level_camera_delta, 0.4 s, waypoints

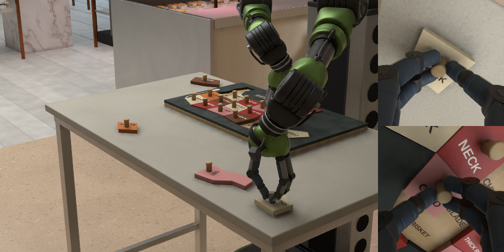R 247 577 1659, -7 100 0, -99 -7 -14, 5, tips 0 -12 146, 12 11 147, -12 8 146. L 165 587 1198, 7 100 -5, -82 8 56, 5, tips 0 13 146, 12 -9 148, -12 -11 148. Base. Camera 1475, -1 34 94, 100 2 0

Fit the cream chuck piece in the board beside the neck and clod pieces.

R501491500499500503516t500493500i500508500m500511500 L501444503500500500495t500492497i500504498m500507498 B500500500
